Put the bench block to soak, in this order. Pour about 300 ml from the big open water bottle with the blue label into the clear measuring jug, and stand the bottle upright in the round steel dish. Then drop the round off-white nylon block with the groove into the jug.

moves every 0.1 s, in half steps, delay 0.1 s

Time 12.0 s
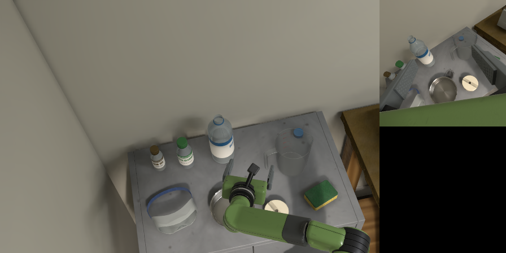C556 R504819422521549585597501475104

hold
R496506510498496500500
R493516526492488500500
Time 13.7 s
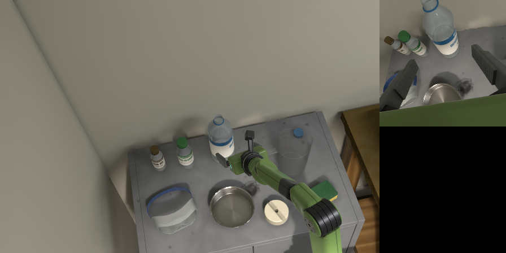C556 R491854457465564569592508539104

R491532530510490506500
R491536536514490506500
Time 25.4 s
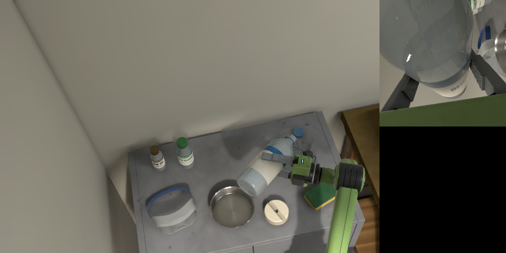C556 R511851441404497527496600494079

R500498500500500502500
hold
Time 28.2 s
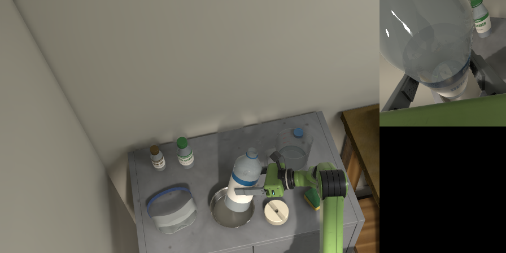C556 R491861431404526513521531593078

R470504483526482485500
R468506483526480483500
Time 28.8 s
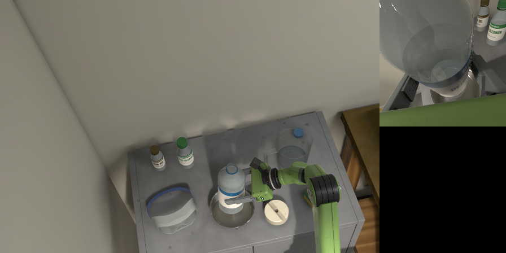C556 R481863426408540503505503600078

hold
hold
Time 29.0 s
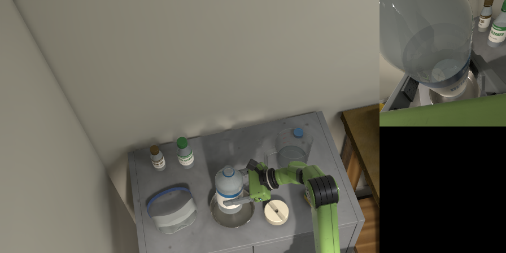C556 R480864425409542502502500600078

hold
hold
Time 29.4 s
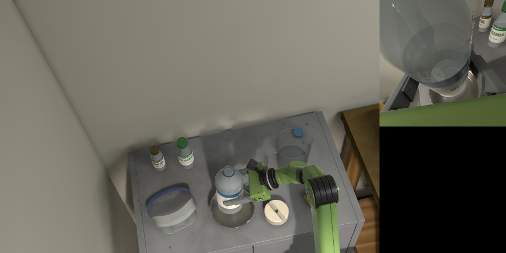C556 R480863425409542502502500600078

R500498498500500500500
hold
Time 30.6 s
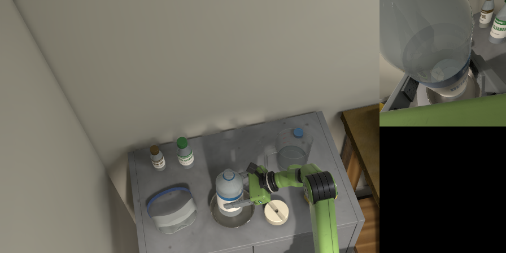C556 R480870425409542502502500600078

R500530500
R500520500
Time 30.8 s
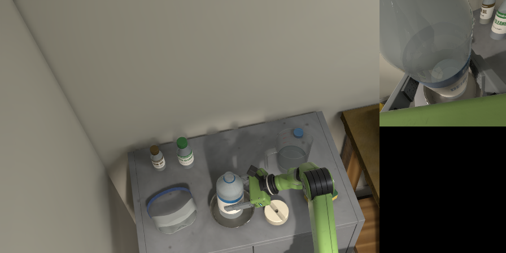C556 R480874425409542502502500600078

R500512500
hold
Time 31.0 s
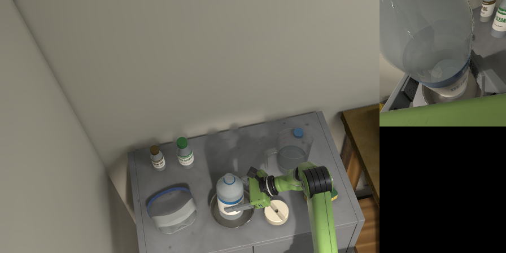C556 R480876425409542502502500600078

hold
R500498500
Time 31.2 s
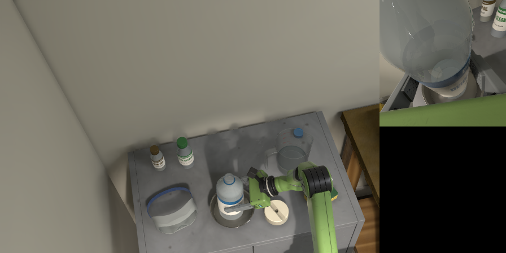C556 R480876425409542502502500600078

hold
hold
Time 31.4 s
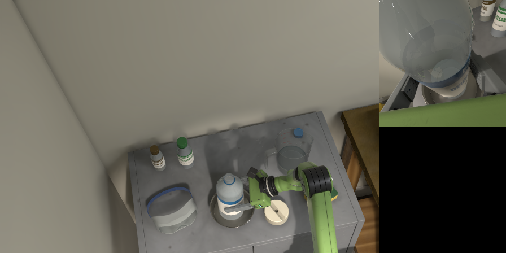C556 R480876425409542502502500600078

hold
R500500500500500500526
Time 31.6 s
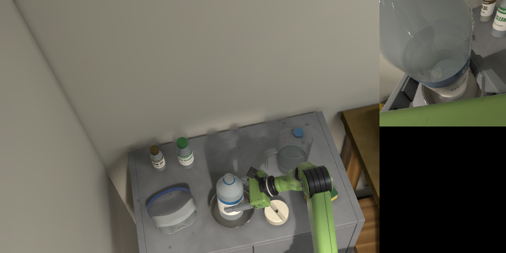C556 R480876425409542502502500600078

hold
hold
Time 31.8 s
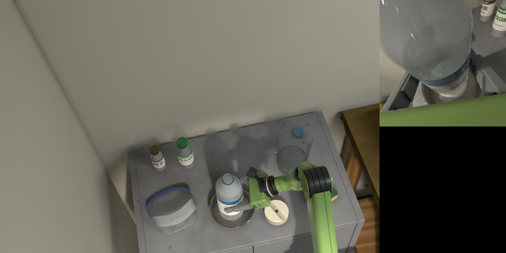C556 R480876425409542502502500600084

hold
hold
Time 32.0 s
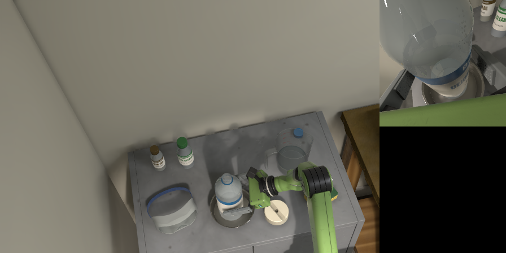C556 R480876425409542502502500600104

hold
hold
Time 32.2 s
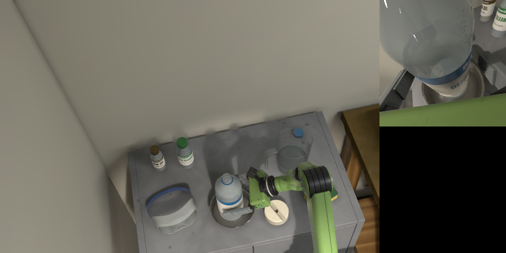C556 R480876425409542502502500600104

hold
R528490501
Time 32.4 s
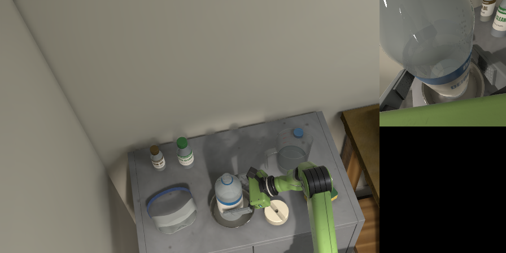C556 R480876425409542502502500600104

R558482501
R574486496498504494500
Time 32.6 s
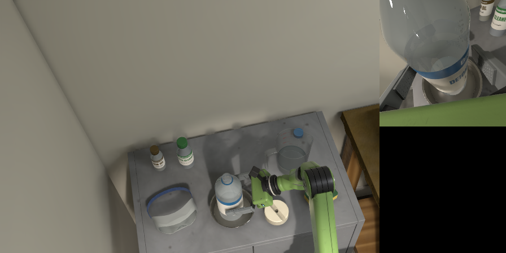C556 R484875425409542502502500600104

R576498492496508486500
R578524488493516470500
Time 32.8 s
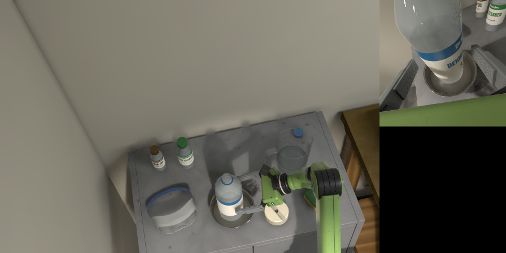C556 R492873425411545503504501600104

R582548484489524456500
R592560482489530448500
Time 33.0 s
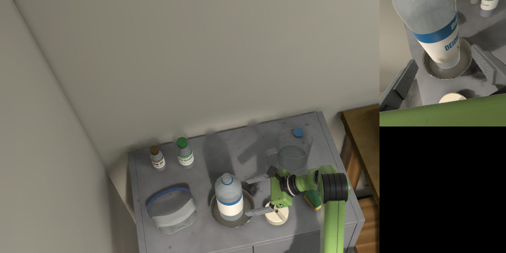C556 R501877424417556508511503599104

R604558480489532446500
R598548482491530452500
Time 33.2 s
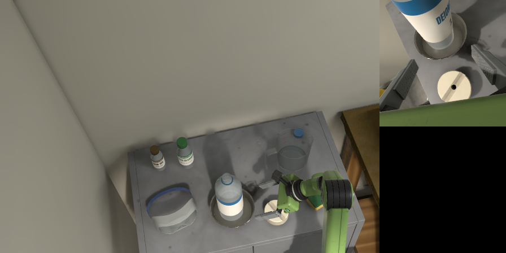C556 R511883422430570514523503597104

R578538484495524462500
R546522491498514478500
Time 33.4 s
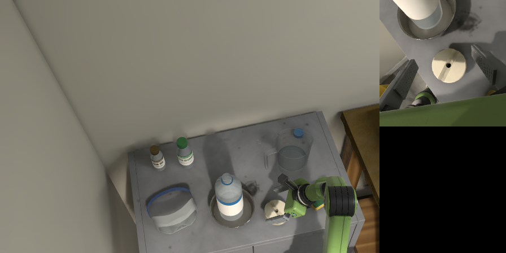C556 R521888420444581519533501594104

hold
R502502500
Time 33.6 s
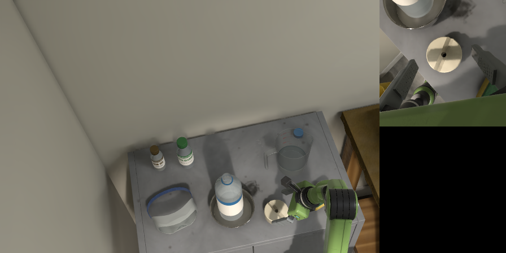C556 R524889419450584520537500593104

hold
R498504500
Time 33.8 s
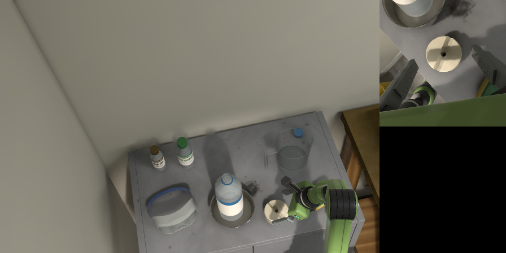C556 R524889419450584520537500593104

R494518500
R490532502
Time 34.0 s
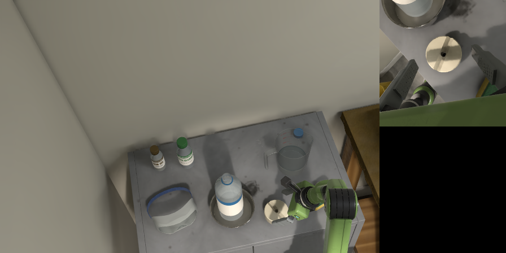C556 R524890420450584520537500593104

R486542506
R486542506
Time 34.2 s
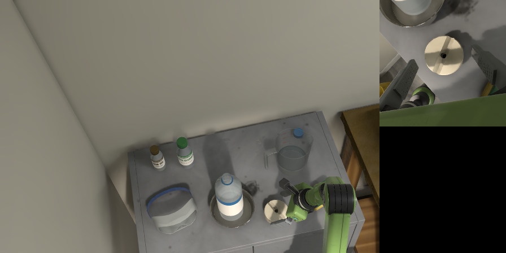C556 R523894420450584520537500593104

R488536504
R492526502
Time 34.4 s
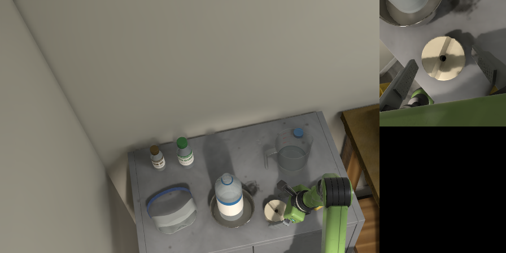C556 R521899420450584520537500593104

R496512502500500498500
hold
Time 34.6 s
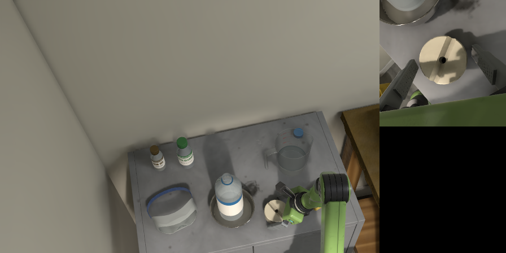C556 R521901421450584520537500593104

R500500500500500500500
hold
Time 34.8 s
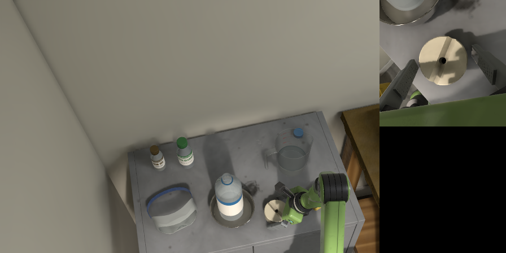C556 R521901421451585520537500593104

hold
R500500500500500500470
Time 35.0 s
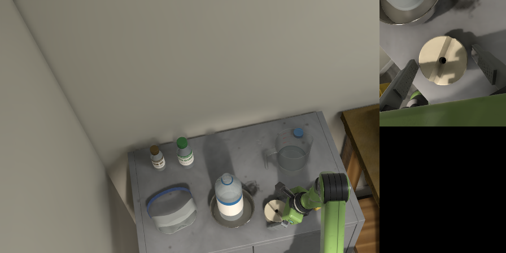C556 R521901421450585520537500593104

hold
hold
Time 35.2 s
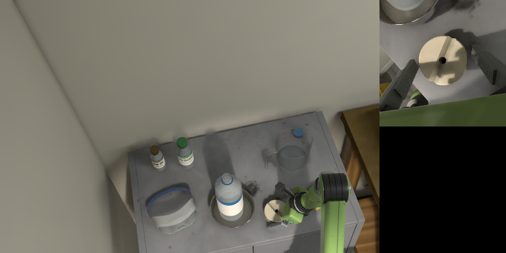C556 R521901421450585520537500593104

hold
hold
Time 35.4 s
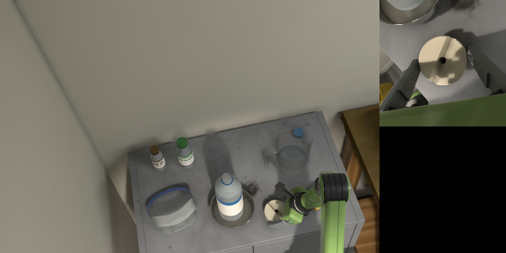C556 R521901421450585520537500593083

hold
hold
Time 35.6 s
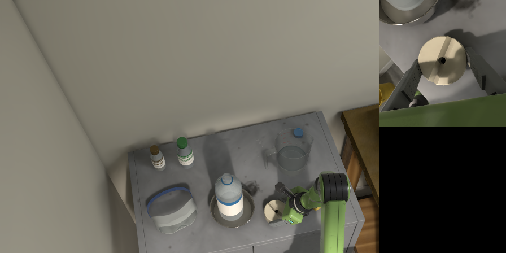C556 R521901421450585520537500593079

R500498500500500500492
hold
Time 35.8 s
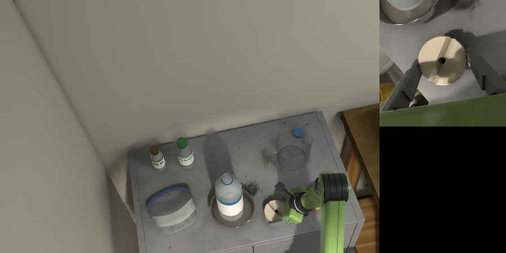C556 R521901421450585520537500593079

hold
hold
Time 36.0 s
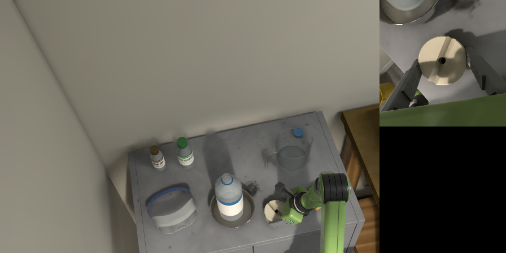C556 R521901421451585520537500593079

R500500500
hold
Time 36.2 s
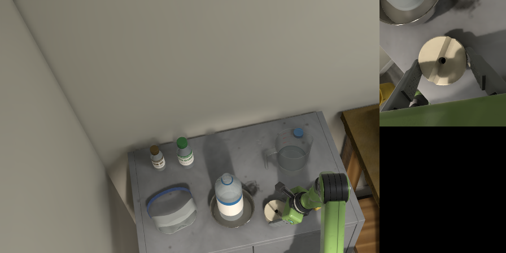C556 R521901421451585520537500593079

hold
hold
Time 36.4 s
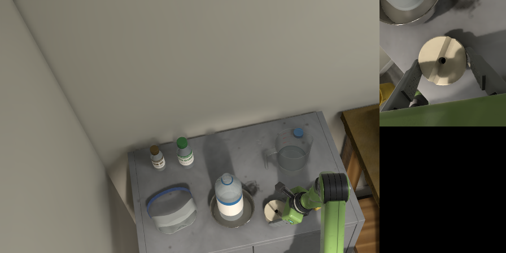C556 R521901421450585520537500593079

R498474504500500502500
R496448510502502504500
